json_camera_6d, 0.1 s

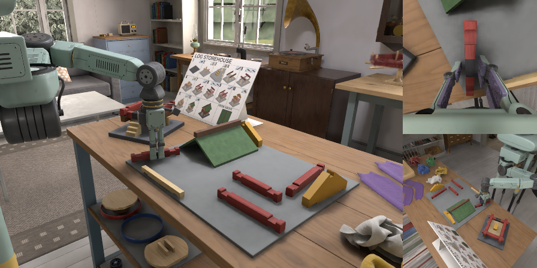R -148 55 1007, 0 93 36, 36 34 -87, 34. Base. Camera 1253, 0 -93 -37
{"arm": {"position": [-0.148, 0.055, 1.007], "rotation": [0.932, -0.130, 0.339, 0.363, 0.339, -0.868], "gripper": 0.034}, "base": [0.000, 0.000, 0.000]}

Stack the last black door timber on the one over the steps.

{"arm": {"position": [-0.148, 0.055, 1.007], "rotation": [0.932, -0.131, 0.339, 0.363, 0.339, -0.868], "gripper": 0.009}, "base": [0.000, 0.000, 0.000]}
